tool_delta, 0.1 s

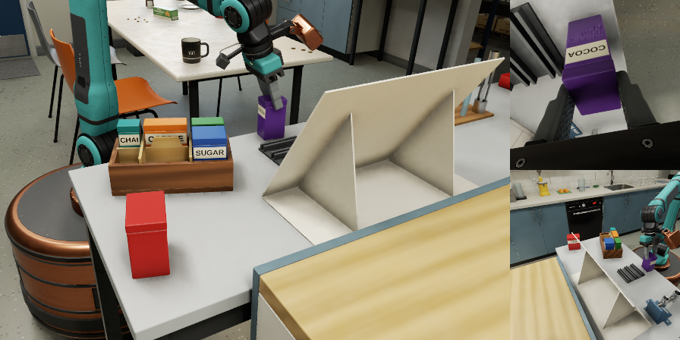R 55 388 1025, 30 95 14, -42 0 91, 42. Base. Camera 1334, 2 49 87, 100 -3 0

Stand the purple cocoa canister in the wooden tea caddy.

R491499465500500501490 B500500500
